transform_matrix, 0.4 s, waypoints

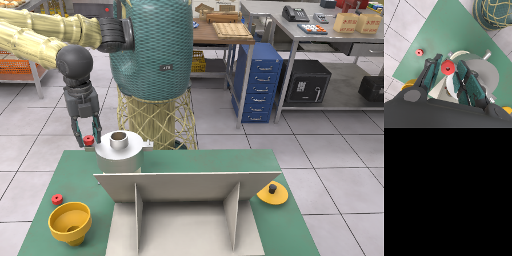R 646 -364 190, -1 -1 -100, -14 99 -1, 36. Camera 1412 -339 728, -76 30 -57, 34 94 5
matrix: -0.991 -0.137 -0.006 0.646 -0.137 0.991 -0.007 -0.364 0.007 -0.006 -1.000 0.190; gripper: 0.036

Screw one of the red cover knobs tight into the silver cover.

matrix: -0.990 -0.142 -0.008 0.646 -0.142 0.990 -0.005 -0.363 0.009 -0.004 -1.000 0.190; gripper: 0.000
